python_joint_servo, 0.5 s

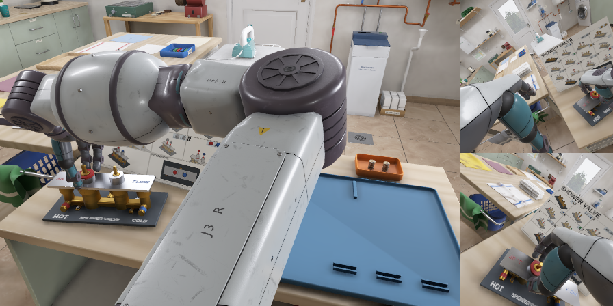R joints 145 19 -100 106 69 -75 85, 733 135 105, 0 0 -100, 99 13 0, 49, tips 21 24 153, 34 92 155, 9 93 155. L joints 132 67 -57 113 80 -98 42, 673 349 314, 0 0 -100, -100 0 0, 119, tips 21 14 152, 30 -130 154, 6 -130 154. Torso joints 273. Camera 165 -341 547, 84 19 -51, 22 -98 -1
right.servo_j([2.535, 0.331, -1.753, 1.848, 1.201, -1.307, 1.476])
right.gripper.move(0.049)
right.move_thumb(0.021, 0.024, 0.153)
right.move_index(0.034, 0.092, 0.155)
right.move_middle(0.009, 0.093, 0.155)
left.servo_j([2.303, 1.162, -0.988, 1.976, 1.404, -1.716, 0.739])
left.gripper.move(0.119)
left.move_thumb(0.021, 0.014, 0.152)
left.move_index(0.030, -0.130, 0.154)
left.move_middle(0.006, -0.130, 0.154)
torso.move(0.273)

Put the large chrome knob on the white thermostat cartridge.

right.servo_j([2.563, 0.331, -1.748, 1.841, 1.233, -1.309, 1.463])
right.move_thumb(0.021, 0.023, 0.153)
right.move_index(0.034, 0.093, 0.155)
left.servo_j([2.303, 1.163, -0.988, 1.977, 1.405, -1.716, 0.740])
